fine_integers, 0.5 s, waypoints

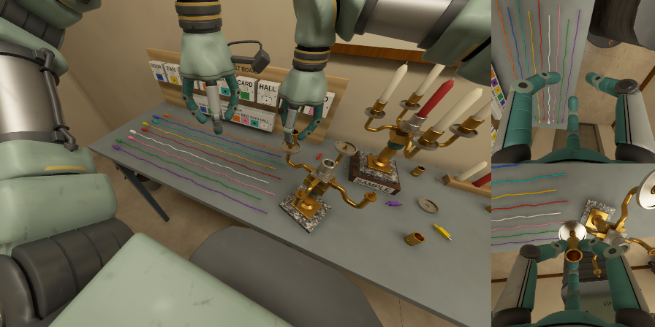R 446 76 249, -3 -3 -100, -58 -81 4, 20, tips 0 -17 146, 16 9 147, -16 10 146. L 343 226 308, 0 0 -100, -78 -63 0, 46, tips 0 31 146, 27 -16 146, -27 -16 147. Base. Camera 97 37 499, 61 30 -73, 44 -90 0
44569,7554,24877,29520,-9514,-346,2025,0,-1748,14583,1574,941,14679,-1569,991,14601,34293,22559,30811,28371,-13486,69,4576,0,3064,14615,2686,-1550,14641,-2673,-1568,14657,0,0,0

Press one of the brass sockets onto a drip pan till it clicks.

44941,7489,23413,29463,-9481,-287,532,100,-233,13784,-260,-265,13615,191,-102,13593,34254,22564,30821,28383,-13492,66,4606,0,3081,14618,2683,-1536,14646,-2687,-1588,14659,1,-7,-1
